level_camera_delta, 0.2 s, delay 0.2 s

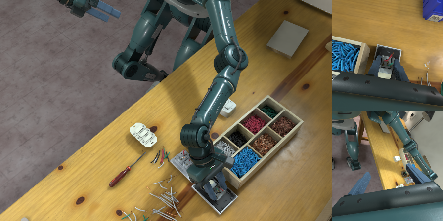R -173 797 906, 82 57 -2, 45 -67 -59, 100. L 149 1041 436, 36 85 -38, -73 1 -68, 36. Camera 1835, 0 82 57, 100 0 0

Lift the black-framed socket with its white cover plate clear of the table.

R505502496498499482500 L510447485501501502464
